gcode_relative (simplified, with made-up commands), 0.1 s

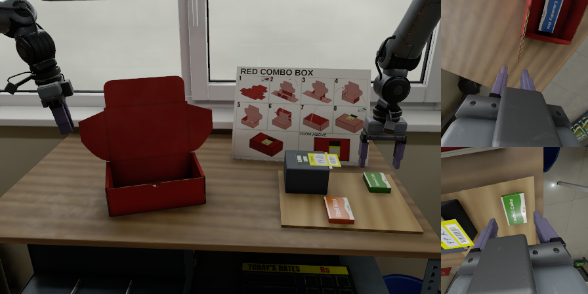R 255 -599 78, -1 1 -100, -26 -97 0, 79. L 399 212 189, 2 -18 -98, -100 -6 0, 30. Base. Camera -638 -26 561, 90 -15 -41, -16 -99 -1

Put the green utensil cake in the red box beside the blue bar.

T1 G91 G1 X0.0 Y0.0 Z-7.0
